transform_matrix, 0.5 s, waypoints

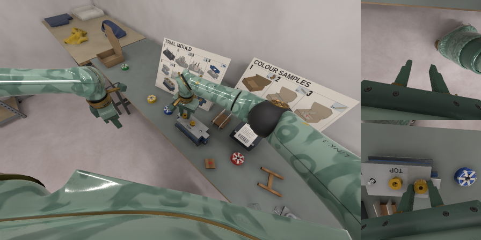R 496 63 95, 0 0 -100, 32 95 0, 29. L 353 332 170, 0 0 -100, -70 -71 0, 39. Base. Camera 119 13 613, 55 11 -83, 19 -98 0
right matrix: -0.948 0.319 -0.005 0.496 0.319 0.948 -0.003 0.063 0.004 -0.004 -1.000 0.095; gripper: 0.029
left matrix: 0.710 -0.704 0.000 0.353 -0.704 -0.710 0.000 0.332 0.000 0.000 -1.000 0.170; gripper: 0.039
base: 0.000 0.000 0.000

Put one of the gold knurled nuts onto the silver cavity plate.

right matrix: -0.142 0.990 -0.004 0.495 0.990 0.142 -0.001 0.065 0.000 -0.004 -1.000 0.091; gripper: 0.000
left matrix: 0.711 -0.703 0.008 0.353 -0.703 -0.711 -0.003 0.332 0.008 -0.004 -1.000 0.170
base: 0.000 0.000 0.001
